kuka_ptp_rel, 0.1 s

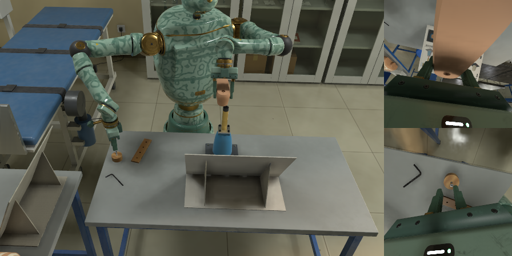R joints 36 99 -61 113 100 -64 -52, 321 -510 813, 2 -1 -100, -100 3 -2, 26. L joints 106 14 -81 111 104 -106 -75, 472 -43 1060, 46 -22 -86, 43 90 -1, 59. Torso joints 282. Base. Camera 1544 -666 1868, -71 32 -62, 40 92 1

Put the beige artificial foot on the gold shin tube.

L: PTP_REL {A1 -0.46, A2 0.32, A3 0.15, A4 -0.60, A5 -0.43, A6 0.27, A7 -1.12}
L: GRIP(48.8)
